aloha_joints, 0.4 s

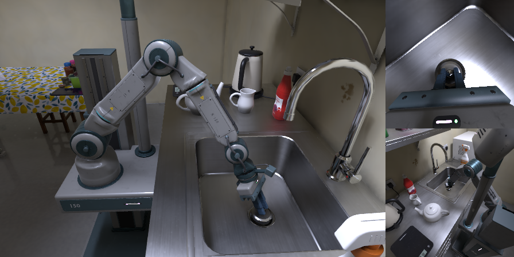R joints -91 38 -18 108 -5 7 -151, 232 572 40, 28 42 -86, 82 -57 -1, 19. Torso joints 407. Camera 764 317 673, -86 4 -52, 4 100 0
[-1.590, 0.671, -0.314, 1.886, -0.094, 0.115, -2.628, 0.17, 0.407]

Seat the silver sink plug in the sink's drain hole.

[-1.589, 0.693, -0.313, 1.886, -0.095, 0.095, -2.620, 0.00, 0.407]
